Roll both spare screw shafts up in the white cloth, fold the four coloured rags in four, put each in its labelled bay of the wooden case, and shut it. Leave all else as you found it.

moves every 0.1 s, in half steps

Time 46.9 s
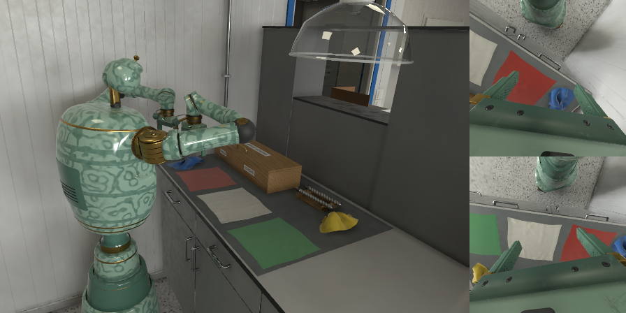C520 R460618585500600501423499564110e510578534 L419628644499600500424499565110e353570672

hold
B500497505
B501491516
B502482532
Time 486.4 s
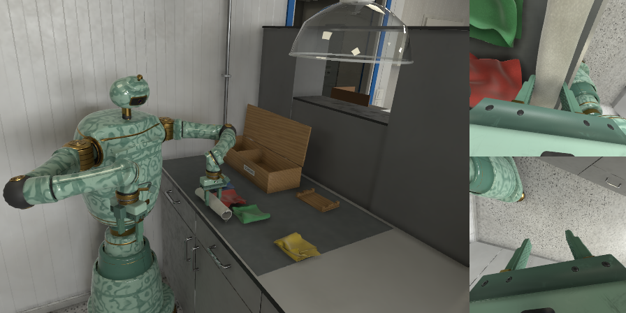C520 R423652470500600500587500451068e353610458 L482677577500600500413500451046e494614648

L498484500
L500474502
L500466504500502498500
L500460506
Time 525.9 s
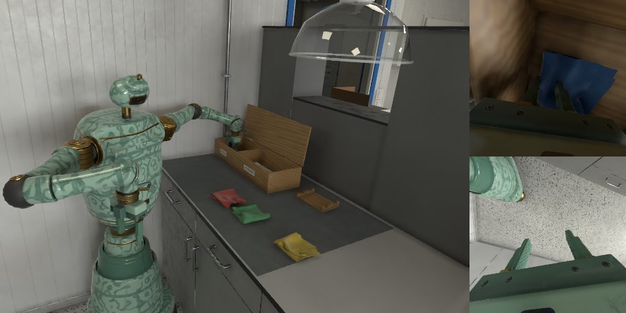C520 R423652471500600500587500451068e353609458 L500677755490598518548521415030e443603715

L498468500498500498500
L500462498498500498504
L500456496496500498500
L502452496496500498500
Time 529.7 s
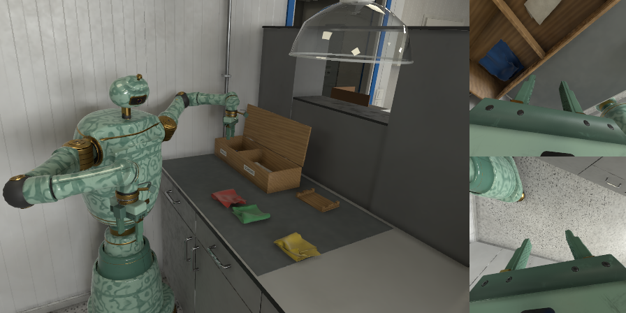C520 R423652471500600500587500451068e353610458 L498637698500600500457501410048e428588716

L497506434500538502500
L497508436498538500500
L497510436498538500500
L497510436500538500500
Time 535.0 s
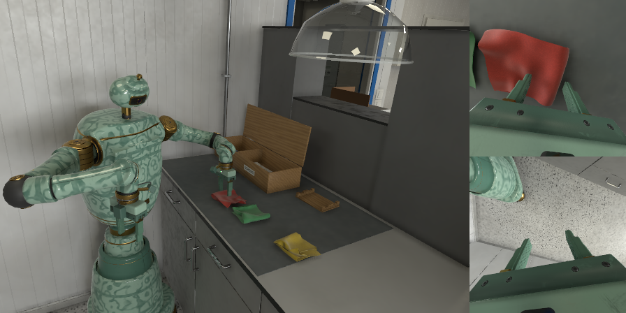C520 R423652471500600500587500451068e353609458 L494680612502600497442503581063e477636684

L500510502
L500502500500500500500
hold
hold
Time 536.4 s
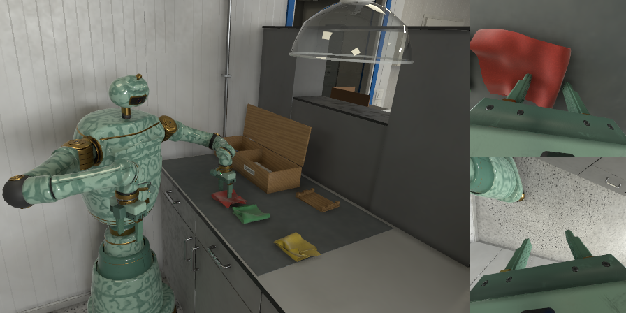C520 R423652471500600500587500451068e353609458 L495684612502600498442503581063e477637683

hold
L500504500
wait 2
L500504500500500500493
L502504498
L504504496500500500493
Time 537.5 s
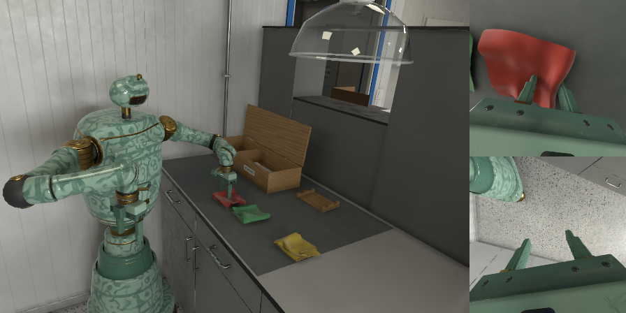C520 R423652471500600500587500451068e353609458 L496683610502600497442504581036e477638682

L504506496
L504506496500500500494
L504504494
L502506494502500502493
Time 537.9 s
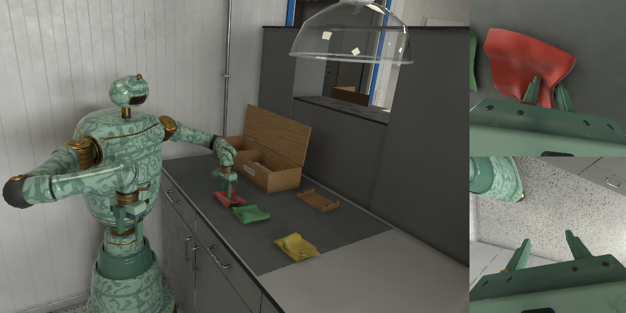C520 R423652471500600500587500451068e353609458 L497683609503600497442504581023e478638681

L504506494
hold
L502506498500500500500
L502506498
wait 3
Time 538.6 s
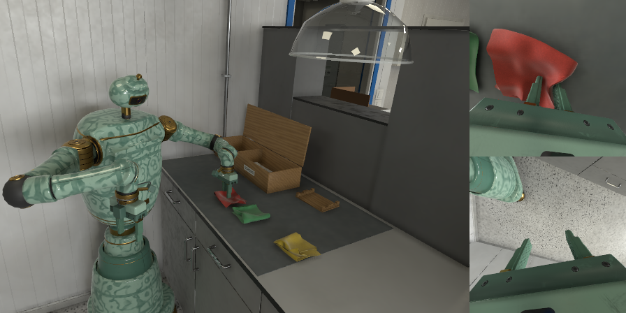C520 R423652471500600500587500451068e353609458 L497683609502600498442503581022e479638680

L502506498500500500496
hold
L502506498500500500493
L504504496
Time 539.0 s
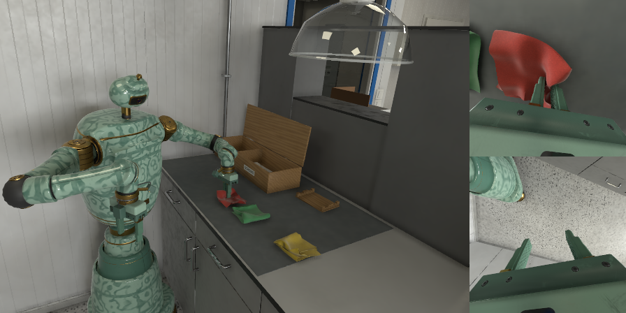C520 R423652470500600500587500451068e353609458 L497683608503600497441504581013e479638679

hold
L502506498
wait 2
L502506498500500500494
L502506498500500500494
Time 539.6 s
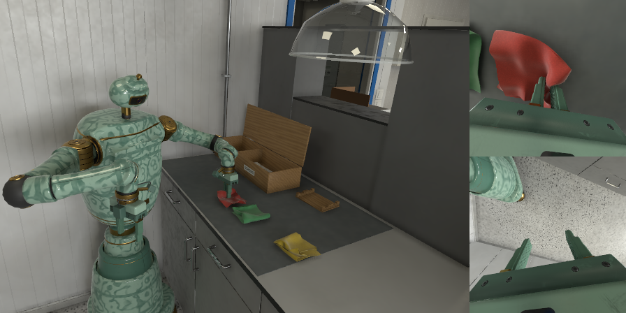C520 R423652471501600500587500451068e353609458 L498683608502600498441503581008e479638679

hold
L500506500
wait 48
L500494498
L502484496502502504500
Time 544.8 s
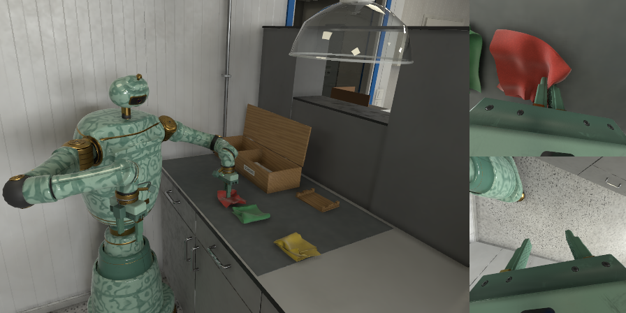C520 R423652471500600500587500451068e353609458 L498683608502600498441503581004e479638679

L504472492504502504495e518474486
L506462488e520470484
L508456486502500502500e520472482
L508454484e520472482
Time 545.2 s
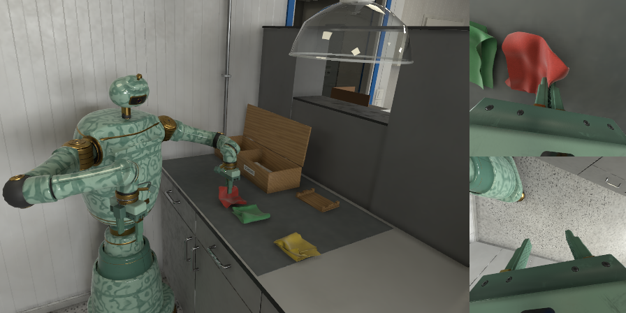C520 R423652471500600500587500451068e353609458 L499676605500600500442500581003e483633675

L510450486e518466484
L510450490e514468488
L506450496500496500500
L502450500498494500500
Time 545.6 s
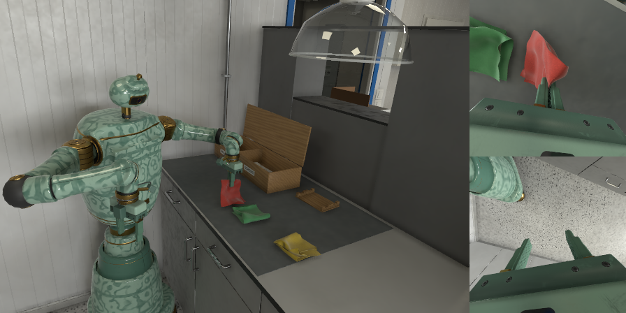C520 R423652471500600500587500451068e353609458 L501665603500600500441500581003e486626672

L500450504500492500500
L500450508500492500500e506462502
L500454510500492500500e502464508
L500462512500494500500
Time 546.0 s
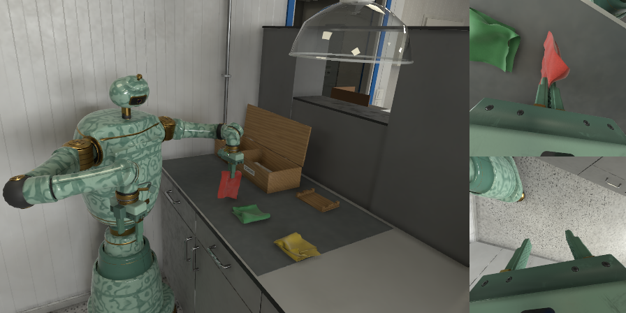C520 R423652470500600500587500451068e353609458 L501655604500600500437500577003e487619673

L500472510500496500500
L498482508500496500500
L498490504
hold
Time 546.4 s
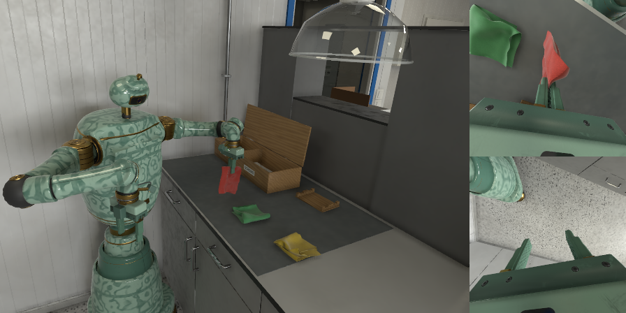C520 R423652471500600500587500451068e353609458 L501650606500600500434500576003e487616674

hold
hold
hold
hold
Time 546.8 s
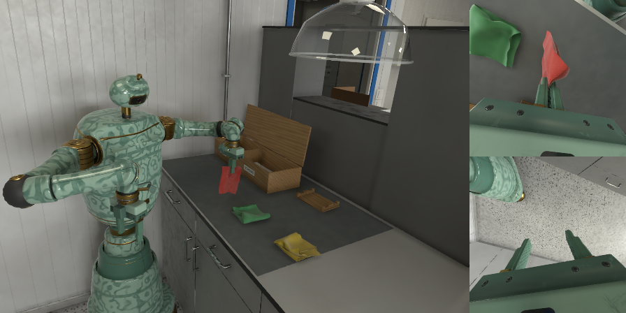C520 R423652471500600500587500451068e353609458 L501650606500600500434500576003e487616674

hold
hold
hold
hold
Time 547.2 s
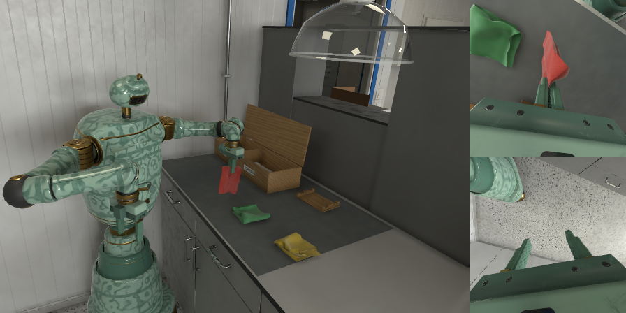C520 R423652471500600500587500451068e353609458 L501650606500600500435500576003e487616674

L500492510500494500500
L498484522500486500500
L498476534500480500500
L496470540500476502500e484476534
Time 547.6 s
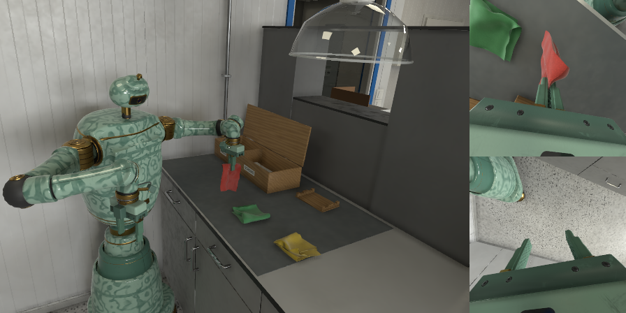C520 R423652470500600500587500451068e353609458 L501648609500600500430500571003e486615677

L496466546500470502500
L497464550500468500500
L497464554500468500500
L497468554502468502500
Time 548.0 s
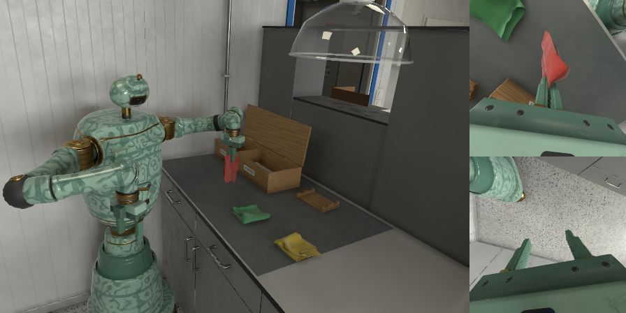C520 R423652471500600500587500451068e353609458 L501640620500600499414501552003e481610686

L497470552502468502500
L497472552502468500500
L497474552500468500500
L497476554500468500500
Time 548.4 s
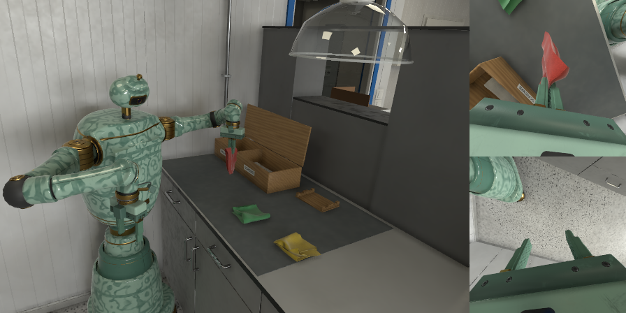C520 R423652470500600500587500451068e353609458 L500634632500600499404500530003e475608694

L497480552500468500500
L497480552502468500500
L497482552502468500500
L497482554500468500500
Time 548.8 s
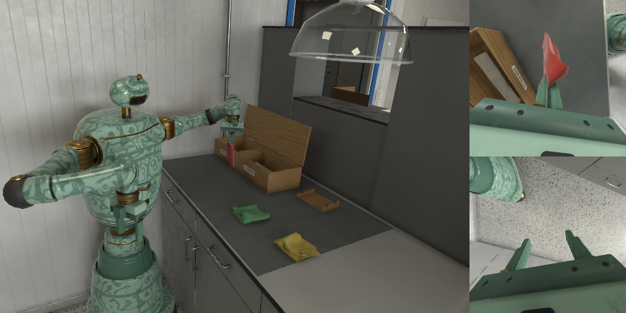C520 R423652471500600500587500451068e353609458 L500630643500600500400500506003e468606700

L497482554500468500500
L495482554500468500500
L495486550502470500500
L497488548502470500500
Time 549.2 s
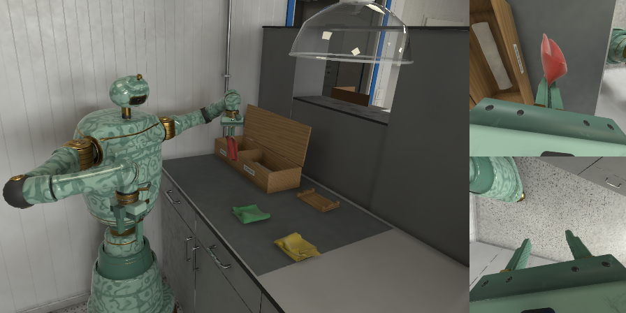C520 R423652471500600500587500451068e353609458 L499626654500600499402500483003e461606706

L497488548500470500500
L497486552500470500500
L497486554502468502500
L495486552502468502500
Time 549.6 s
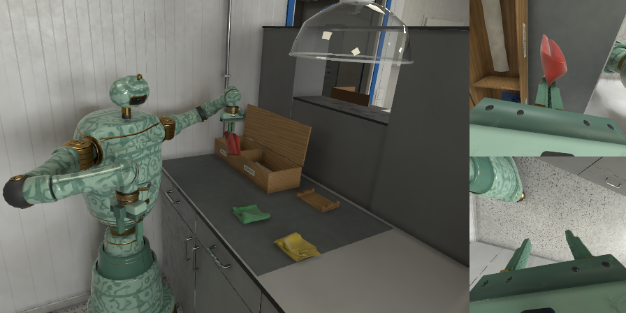C520 R423652471500600500587500451068e353609458 L498624664500600499407500463003e454604710

L497488554500468500500e456480520
L497490554500468498500e456480518
L497492556502468500500e460478514
L497492556502468500500e462480512
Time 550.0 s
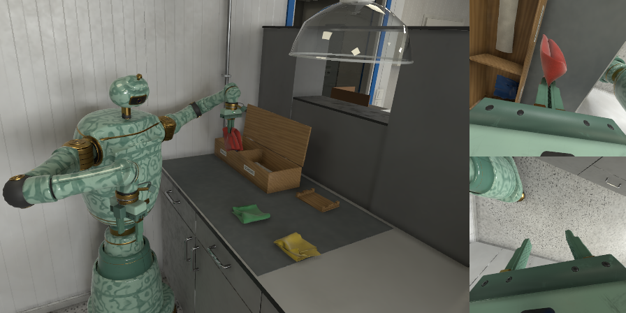C520 R423652471500600500587500451068e353609458 L498622675500600499419500442003e445600714

L499494556500468500500e464482510
L499498556500468500500e466482508
L499500556500468500500e464484508
L501498556502468498500e468484506
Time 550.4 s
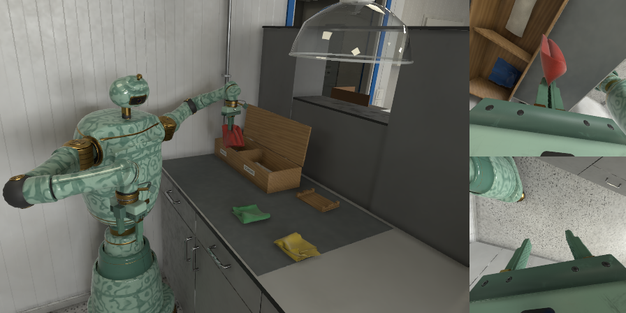C520 R423652471500600500587500451068e353609458 L498621689499600499437499422003e438596716

L501498556502468498500e474484504
L501500558500468500500e476484502
L503500558500468500500e478480500
L503498558502468500500e484480498
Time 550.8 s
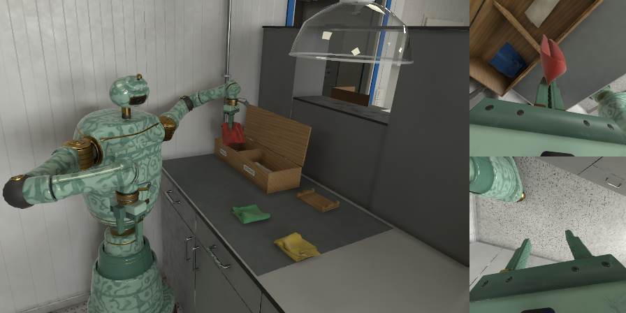C520 R423652471500600500587500451068e353610458 L498621701500600499457499410003e433593716

L503498560502468500500
L505500558500468498500
L505502560500468498500
L503502560502468500500
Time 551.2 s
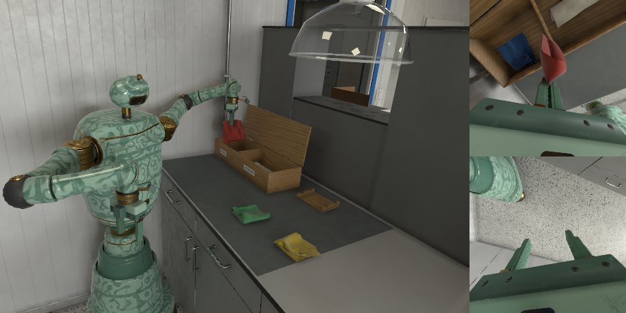C520 R423652471500600500587500451068e353610458 L499621712500600499477499403003e431591716

L503500560502468500500
L505500560502468500500
L505502560500468500500
L505502558500468500500
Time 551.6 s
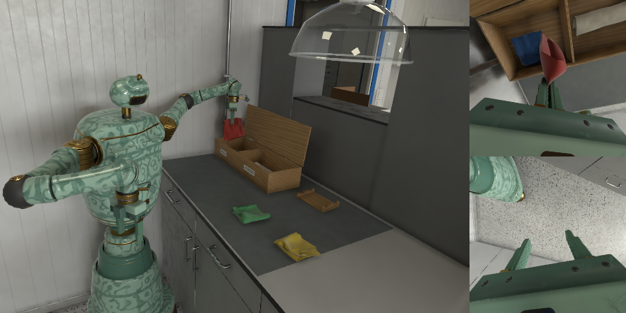C520 R423652471500600500587500451068e353610458 L500622725500600500501500400003e433590716

L503502560502468500500
L503502560502468500500
L505512564504470500500
L505524570506472502500
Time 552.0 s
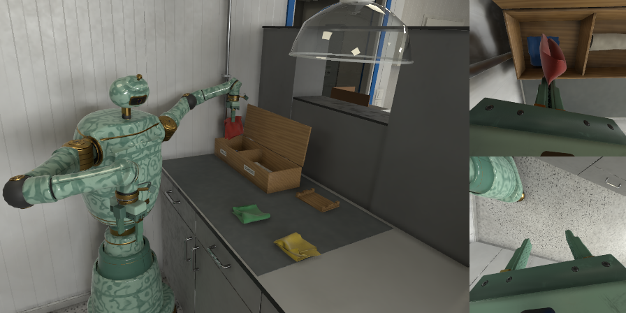C520 R423652471500600500587500451068e353610458 L501623740500600500528500404003e437590714

L505538568506474502500
L503548564506474502500
L501556550506478502500
L498560530506484500500
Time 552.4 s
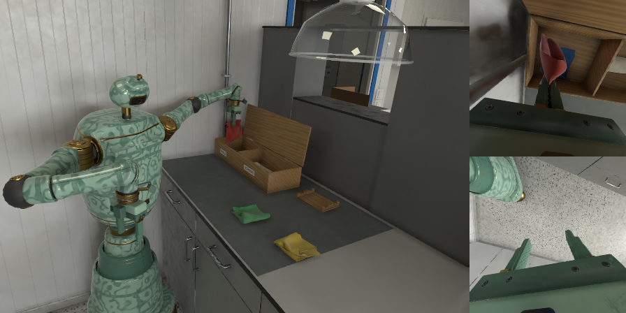C520 R423652471500600500587500451068e353610458 L502631753498600503544503410003e444594713

L498558514504492500500
L498554506
L500544502
L500530500
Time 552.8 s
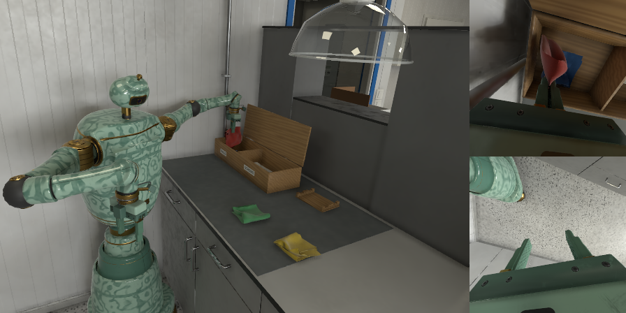C520 R423652471500600500587500451068e353610458 L501645756497600505548505413003e442600715

L498516500
L498506500
hold
hold
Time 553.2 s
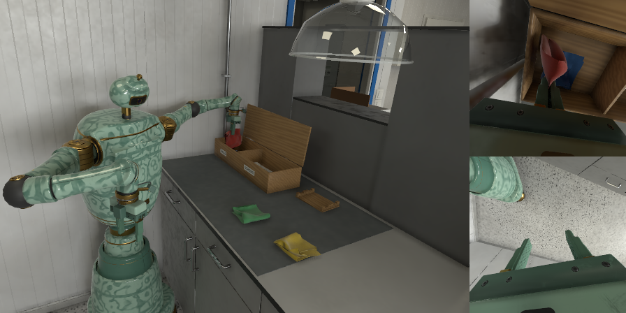C520 R423652471500600500587500451068e353610458 L501647756498600505548505413003e441600715

hold
hold
hold
hold
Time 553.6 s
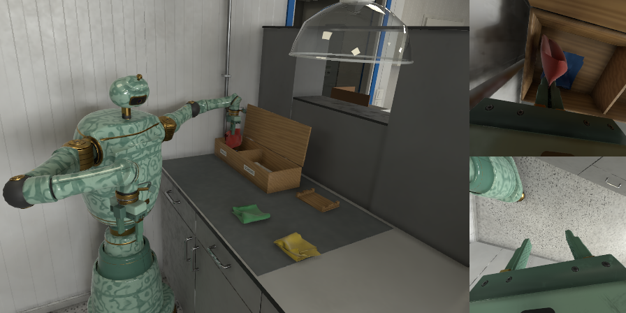C520 R423652471500600500587500451068e353610458 L501647755498600505548505413003e441600715

hold
L500506498500498500500
L500512496
L502520494
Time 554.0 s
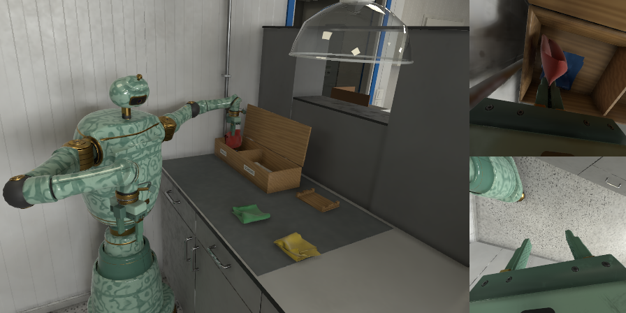C520 R423652471500600500587500451068e353610458 L501649755497600505549505413003e441601715

L506524492
L508526486498500498500
L510526482
L512524478
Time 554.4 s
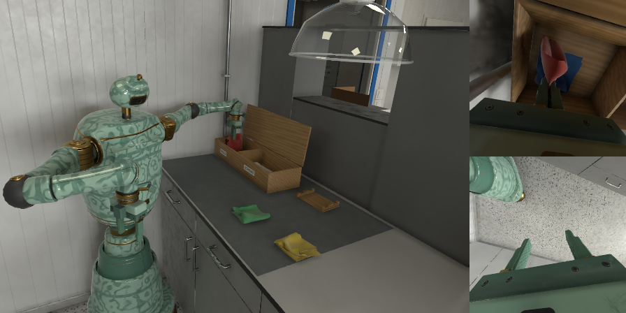C520 R423652471500600500587500451068e353610458 L503655752498600504549504413003e440603716

L512522476498498500500
L512524476496498498500
L514524478
L512524478498500498500e502518502
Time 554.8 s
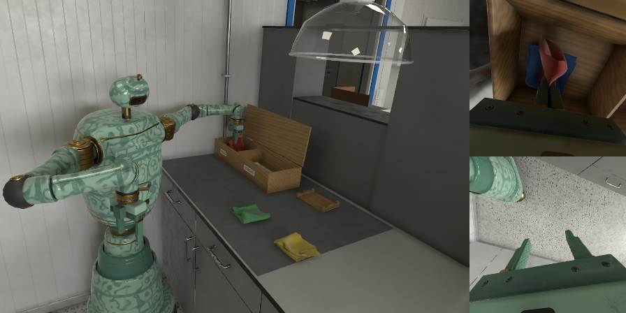C520 R423652471500600500587500451068e353610458 L506660747499600502550503413003e441604716

L512524478e500514500
L514524478498500498500e506510500
L512526476496500498500
L512524476
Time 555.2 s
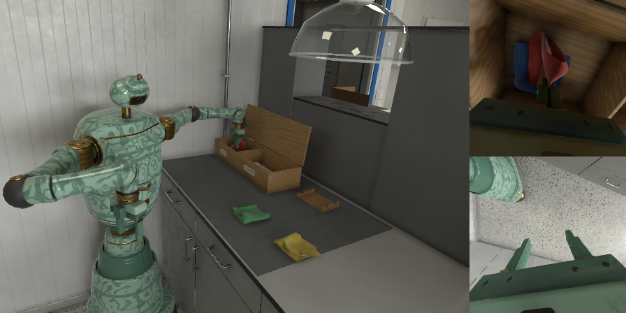C520 R423652471500600500587500451068e353609458 L509666741500600500549500413003e441607716

L512522478
L514522478
L514524478
L512522476
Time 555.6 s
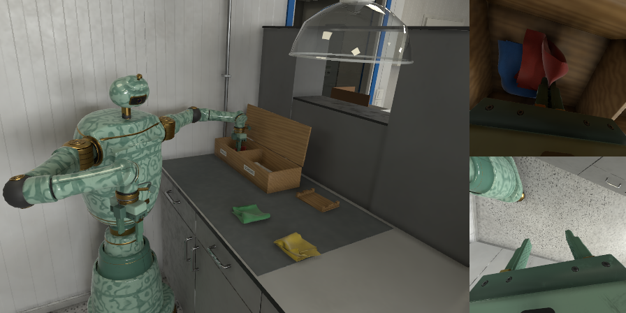C520 R423652471500600500587500451068e353609458 L512671737500600500549500413003e443608715

L512522476
L514520476
L514518474498500500500
L512514478
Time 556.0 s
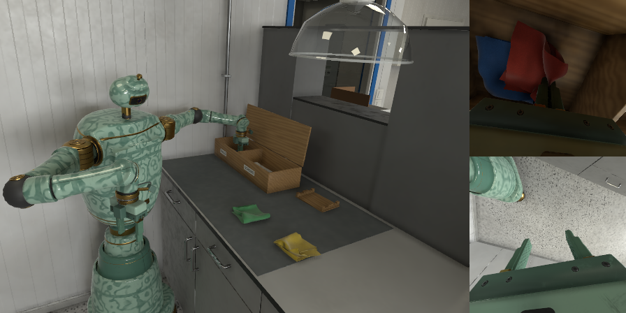C520 R423652471500600500587500451068e353609458 L515676731500600500549500413003e445609715

L510512480
L508508484
L506506490
hold
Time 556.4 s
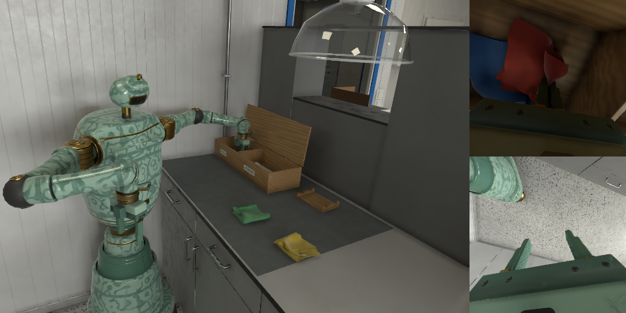C520 R423652471500600500587500451068e353609458 L516677728500600499549500413003e446610714

hold
hold
L500498500500500500514
hold
L500498498500500500517
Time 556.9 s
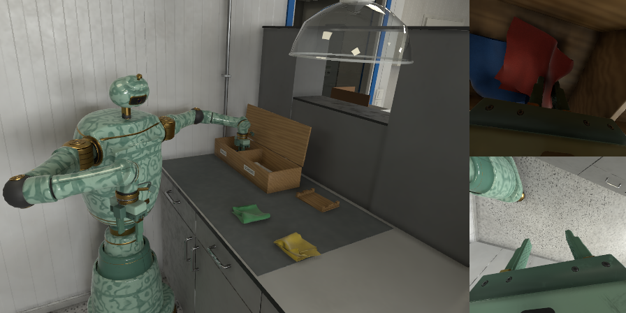C520 R423652471500600500587500451068e353609458 L516677728500600499549500413017e447610714

L500496498
L500496498502502500500
hold
hold
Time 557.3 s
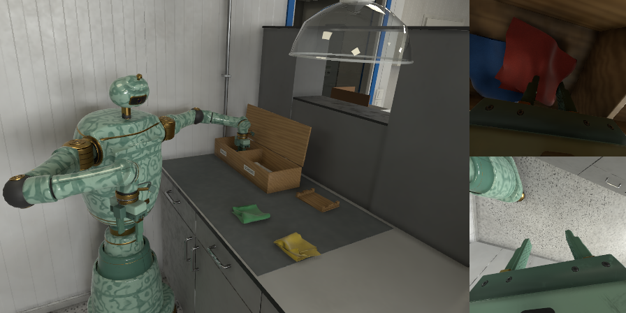C520 R423652471500600500587500451068e353609458 L517677728500600500548500412034e447609714

hold
L498488500
L498476500498500498504
L498466502
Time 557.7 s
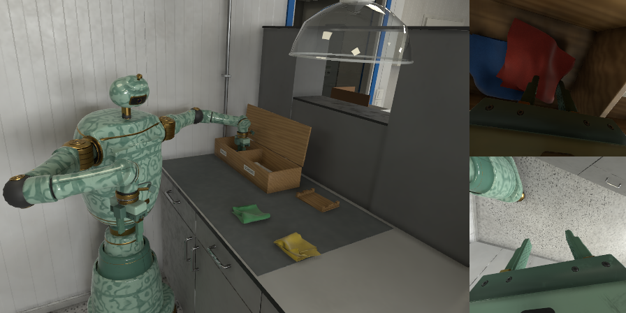C520 R423652471500600500587500451068e353609458 L516675728500600500548500412038e446609714

L498458502500498500500
L500450502
L500446504500500500504
L498446506
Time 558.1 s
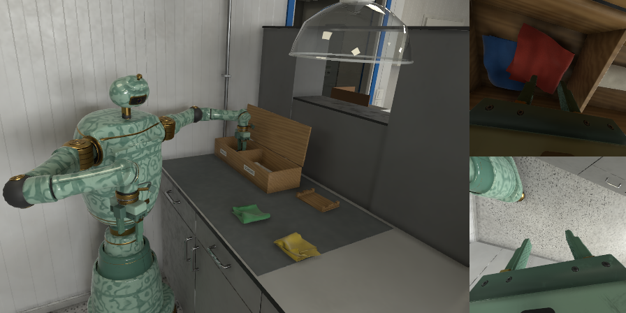C520 R423652471500600500587500451068e353609458 L516666728501600500549499413042e445607715

L496446506e502498500
L496446508
L496448510500500500504
L494448512
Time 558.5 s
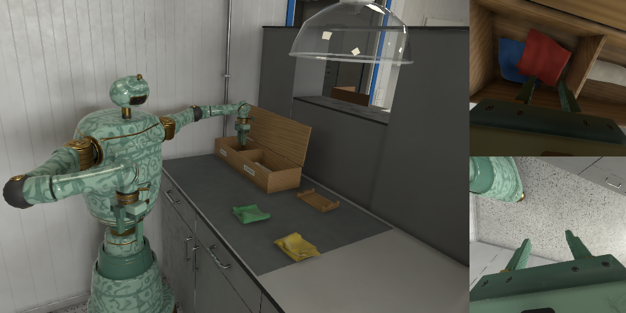C520 R423652471500600500587500451068e353610458 L516653730501600500549499413046e445606714

L492452516
L492456516
L492464516500500502500
L494474512
